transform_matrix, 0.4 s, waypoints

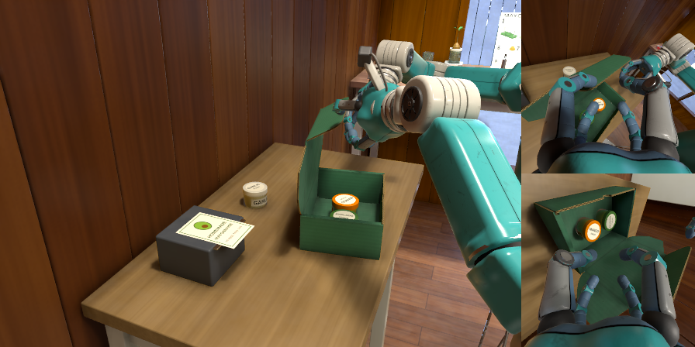R 456 -154 162, 35 69 -64, 72 23 65, 46, tips 0 -29 123, 30 0 123, 0 30 123, -30 0 123. L 477 25 261, 35 -87 -34, -22 -43 88, 46, tips 0 30 123, 30 0 123, 0 -30 123, -30 0 123. Base. Camera 537 741 486, 13 -90 -42, -99 -14 -2
right matrix: -0.592 0.725 0.352 0.456 0.689 0.230 0.687 -0.154 0.417 0.649 -0.636 0.162; gripper: 0.046; thumb: 0.000 -0.029 0.123; index: 0.030 0.000 0.123; middle: 0.000 0.030 0.123; ring: -0.030 0.000 0.123
left matrix: 0.910 -0.218 0.352 0.477 0.235 -0.429 -0.872 0.025 0.341 0.876 -0.340 0.261; gripper: 0.046; thumb: 0.000 0.030 0.123; index: 0.030 0.000 0.123; middle: 0.000 -0.030 0.123; ring: -0.030 0.000 0.123
base: 0.000 0.000 0.000

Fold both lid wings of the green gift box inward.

right matrix: -0.571 0.701 0.427 0.514 0.700 0.144 0.699 -0.229 0.428 0.698 -0.574 0.195; thumb: 0.000 -0.030 0.123
left matrix: 0.799 -0.541 0.261 0.493 -0.088 -0.536 -0.840 0.077 0.594 0.648 -0.476 0.239; ring: -0.031 0.000 0.123
